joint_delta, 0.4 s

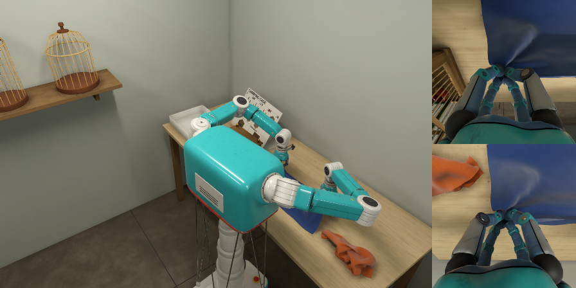R joints 55 58 -64 111 74 -85 24, 411 -258 135, 0 -1 -100, 78 62 -1, 4, tips 0 -8 124, 9 0 123, 0 9 124, -8 0 124. L joints 87 31 -96 91 -89 67 24, 443 76 134, 0 0 -100, 62 -79 0, 5, tips 0 9 123, 8 0 123, 0 -9 123, -8 0 123. Torso joints 532. Base. Camera -733 -812 1353, 51 63 -59, 77 -64 -2

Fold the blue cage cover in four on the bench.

R550498527449552462459496t500524483i469500475m500465473r533500474 L531502533444548541439495t500479485i469500475m500531476r532500475
